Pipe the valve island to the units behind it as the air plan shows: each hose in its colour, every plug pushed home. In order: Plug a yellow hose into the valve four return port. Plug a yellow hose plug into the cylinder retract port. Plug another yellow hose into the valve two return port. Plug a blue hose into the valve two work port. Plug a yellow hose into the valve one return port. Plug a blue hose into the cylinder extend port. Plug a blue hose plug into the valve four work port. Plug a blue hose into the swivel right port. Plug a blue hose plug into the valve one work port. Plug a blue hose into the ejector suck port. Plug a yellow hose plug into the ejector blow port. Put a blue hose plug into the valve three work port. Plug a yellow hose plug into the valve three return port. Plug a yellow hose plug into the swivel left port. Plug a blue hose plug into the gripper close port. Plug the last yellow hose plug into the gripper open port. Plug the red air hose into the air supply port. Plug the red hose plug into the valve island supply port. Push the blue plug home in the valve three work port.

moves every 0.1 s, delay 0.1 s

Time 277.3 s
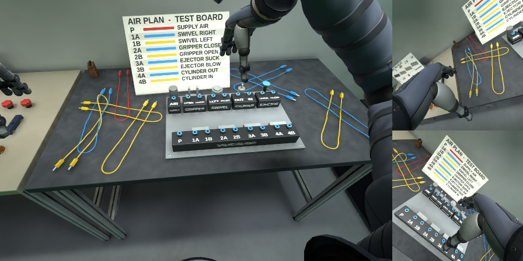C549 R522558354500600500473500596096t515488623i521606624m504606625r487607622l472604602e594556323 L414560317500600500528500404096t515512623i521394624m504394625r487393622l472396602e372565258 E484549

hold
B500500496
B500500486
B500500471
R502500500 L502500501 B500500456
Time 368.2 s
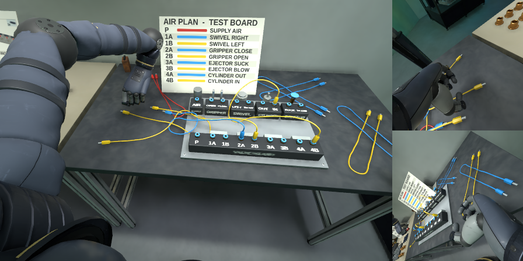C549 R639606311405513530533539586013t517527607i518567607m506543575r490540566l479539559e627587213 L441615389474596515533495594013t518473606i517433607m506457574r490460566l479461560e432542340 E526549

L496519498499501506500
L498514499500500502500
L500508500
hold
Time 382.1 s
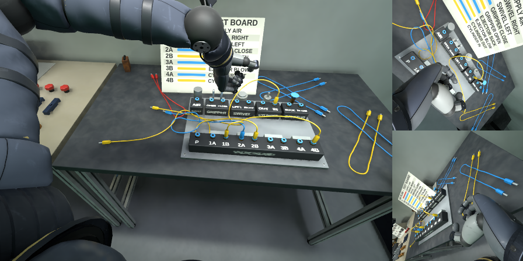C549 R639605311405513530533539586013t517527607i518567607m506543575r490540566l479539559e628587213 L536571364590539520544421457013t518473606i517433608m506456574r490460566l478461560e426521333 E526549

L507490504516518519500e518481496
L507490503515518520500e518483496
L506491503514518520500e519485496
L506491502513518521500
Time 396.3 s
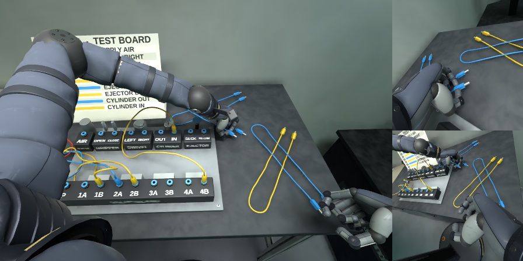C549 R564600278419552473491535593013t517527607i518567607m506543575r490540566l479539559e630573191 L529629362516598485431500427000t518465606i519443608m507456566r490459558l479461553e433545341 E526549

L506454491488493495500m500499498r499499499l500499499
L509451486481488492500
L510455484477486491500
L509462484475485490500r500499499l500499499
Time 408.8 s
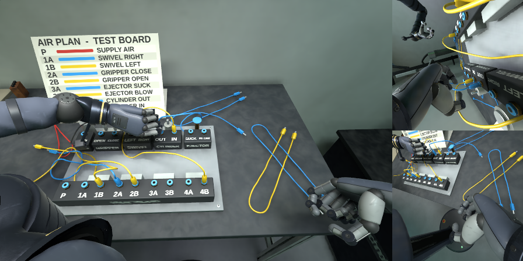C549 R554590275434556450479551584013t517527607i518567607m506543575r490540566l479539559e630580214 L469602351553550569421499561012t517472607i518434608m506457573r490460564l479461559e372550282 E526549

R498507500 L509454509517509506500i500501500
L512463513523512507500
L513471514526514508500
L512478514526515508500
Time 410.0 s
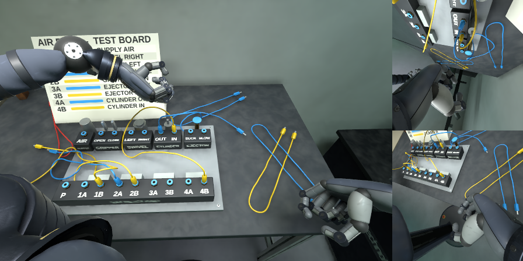C549 R552592275436556446477553582013t517527607i518567607m506543575r490540566l479539559e630581217 L485573363585502553471417548013t518473606i517433608m506457574r490460566l479461560e378551298 E526549

L516504508526514499500
L516506507527513496500
L515506507528512496500
L515505507528512500500
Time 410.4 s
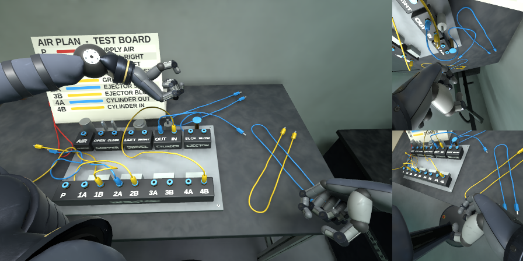C549 R552592275436556446477553582013t517527607i518567607m506543575r490540566l479539559e630581217 L492574366594484532478404518013t518473606i517433608m506457574r490460566l479461560e381552303 E526549

L515505506526513507500
L515505505524514513500e513499519
L516505506521515517500e516496523
L518505506519515518500
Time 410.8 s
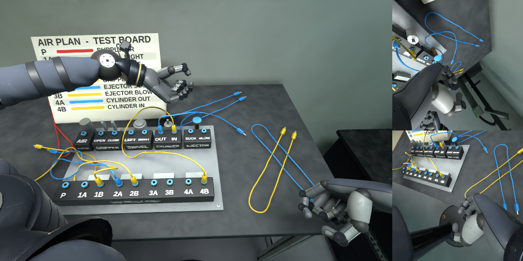C549 R552592275436556446477553582013t517527607i518567607m506543575r490540566l479539559e630581217 L499577367599485505486402483013t518473606i517433608m506457574r490460566l479461560e385554310 E526549

L519507505520516515500
L519509505521518512500
R500500500 L518510505522518509500
L517510504523519507500
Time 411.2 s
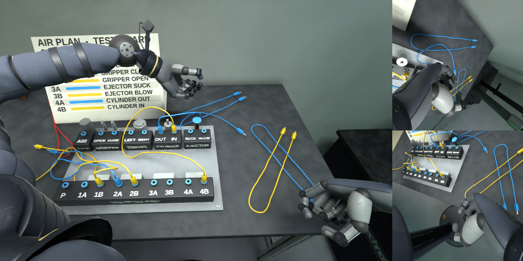C549 R552592275436556446477553582013t517527607i518567607m506543575r490540566l479539559e629581217 L506581369597510480500410456013t518473606i517433608m506457574r490460566l479461560e394553320 E526549

L517512503523519507500
L518513503523519507500
L519513503523519506500
L518513503523520506500
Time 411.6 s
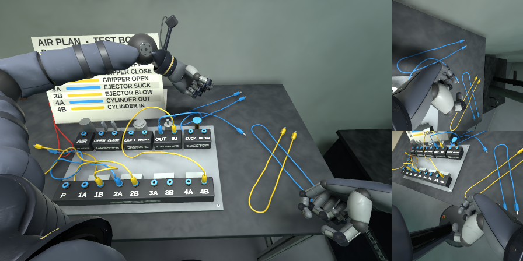C549 R552592275437556446477553582013t517527607i518567607m506543575r490540566l479539559e630581217 L514587370586530460492430429013t518473606i517433608m506457574r490460566l479461560e402554327 E526549

L517515503522520507500e520499513
L517515503522520507500e522500513
L517516503522520506500e522503512
L517517502522521506500
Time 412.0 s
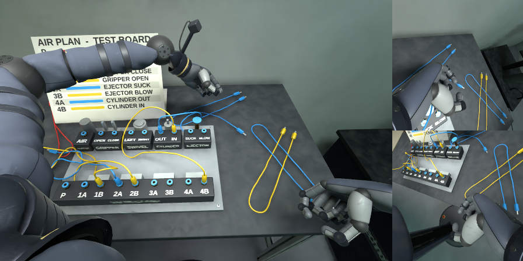C549 R552592275436556446477553582013t517527607i518567607m506543575r490540566l479539559e630581217 L521594371568553450473455415013t518473606i517433608m506457574r490460566l479461560e411555333 E526549

L517518502522521507500
L517519503522520507500
L517520503521520506500
L516520502521520506500
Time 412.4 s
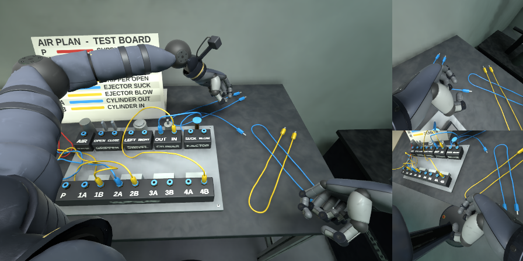C549 R552592275436556446477553582013t517527607i518567607m506543575r490540566l479539559e630581217 L527603372546575453449479416013t518473606i517433608m506457574r490460566l479461560e421557337 E526549

L515521502520519505500
L512523502517516504500
L509525501512511503500
L505526501508507502500
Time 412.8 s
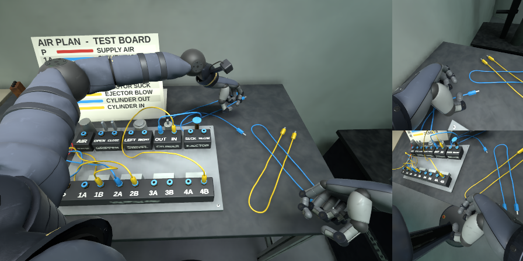C549 R552592275436556446477553582013t517527607i518567607m506543575r490540566l479539559e629581217 L533613374528590466428496430013t518473606i517433608m506457574r490460566l479461560e429561340 E526549

L502522500
L501515500
L500507500
L500502500501500500500
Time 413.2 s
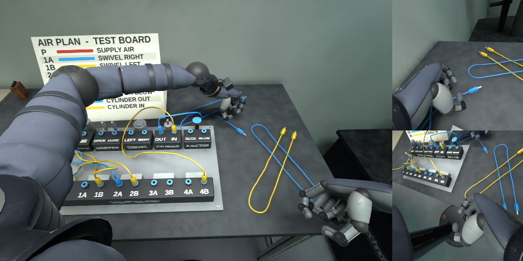C549 R552592275436556446477553582013t517527607i518567607m506543575r490540566l479539559e630581217 L534622374524593471424499435013t518473606i517433608m506457574r490460566l479461560e432565340 E526549

hold
hold
L502503496
L506507491
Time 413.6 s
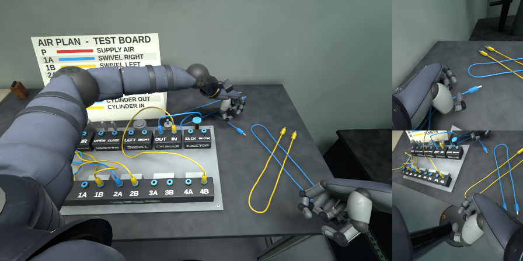C549 R552592275436556446477553582013t517527607i518567607m506543575r490540566l479539559e630581217 L534623374524593472424500435013t518473606i517433608m506457574r490460566l479461560e432565340 E526549

L509512487
L510514486
L509515488499501499500
L507514492e505504500
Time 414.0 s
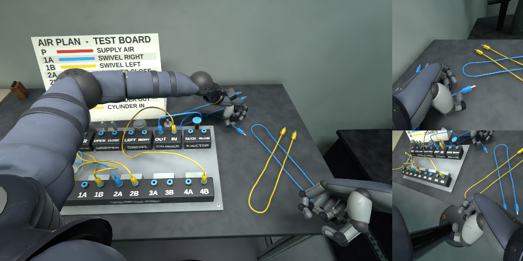C549 R552592275436556446477553582013t517527607i518567607m506543575r490540566l479539559e630581217 L538627369524593472424500435013t518473606i517433608m506457574r490460566l479461560e434566340 E526549

L503514496500500500500
L501512498
L500510499
L500507500
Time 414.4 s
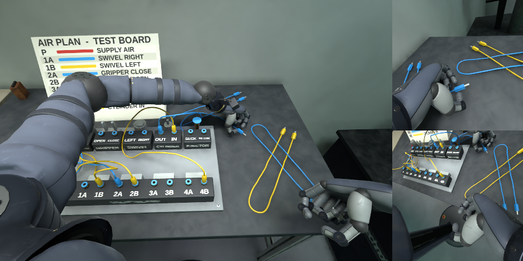C549 R552593275436556446477553582013t517527607i518567607m506543575r490540566l479539559e630581217 L540633367524592471424500436013t518473606i517433608m506457574r490460566l479461560e436569340 E526549

hold
hold
hold
Lt500495500i501505500
L500501500
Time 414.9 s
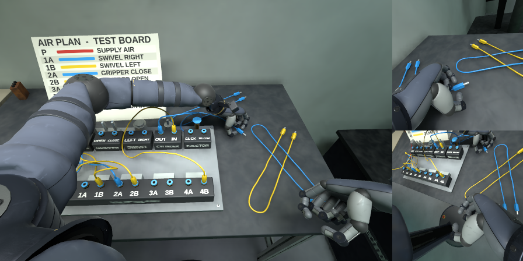C549 R552593275436556446477553582013t517527607i518567607m506543575r490540566l479539559e630581217 L540635367524592471424500436013t518473606i517433608m506457574r490460566l479461560e436569340 E526549

Li501505500
Li500505500
Li500505500
Lt499498500i500505500
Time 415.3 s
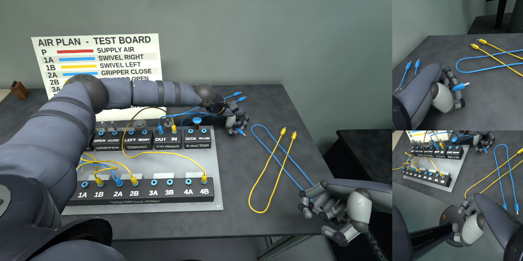C549 R552593275436556446477553582013t517527607i518567607m506543575r490540566l479539559e630581217 L540635367525593471424500435004t518468606i518440608m506457574r490460566l479461560e436570340 E526549

L499500500t500497500i501505500
L499498500t500498498i501503498
L500496500t501491495i502509494m500499498r500500497l500499498
L500492500t502485491i503514490m500500497l501500497
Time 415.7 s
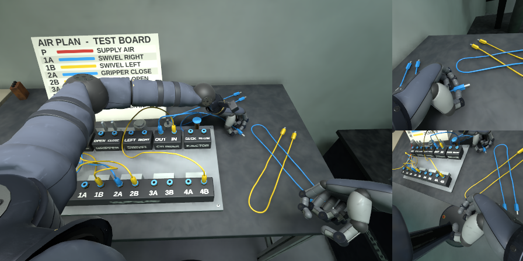C549 R552593275436555446477553582013t517527607i518567607m506543575r490540566l479539559e630581217 L539634367524593471424500436002t518467606i519443608m506457574r490460566l479461560e436569340 E526549

L500488500t501490495i501509495m500500497r500500497l501499497
L500483500t501492497i501507497m500500497r500500497l501499497
L500476499499500500500m500500497r500500497
L500467498498499500500m500500497r500500497l500500498
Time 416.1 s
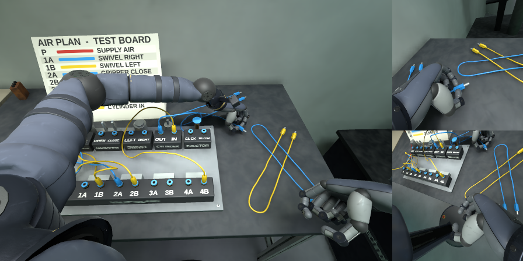C549 R552593275436555446477553582013t517527607i518567607m506543575r490540566l479539559e630581217 L539629367525592471424500435001t518466606i519443607m506457570r490460562l479460556e435567340 E526549

L498460495492496499500m500500497r500500497l500500498
L495457490483491497500
L493459486477488496500t501492496i502508496m500500497r500499497l500499498
L491465485474486495500m500500497l500499498
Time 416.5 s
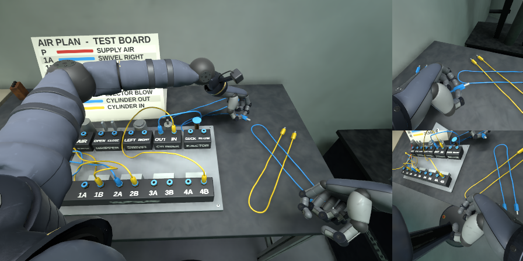C549 R552593275436555446477553582013t517527607i518567607m506543575r490540566l479539559e629581217 L538611363531586458430490429001t518466606i519443608m506456566r490460559l479460553e431561340 E526549

L491473484473486495500t501490495i502510495
L491480485473485495500t501488494i501512493m500499498r499499499l500499499e481497494
L491486485473485495500t501486492i501513491e483500494
L490491486473485496500t502487493i500512492m500499499r500499499e482501493
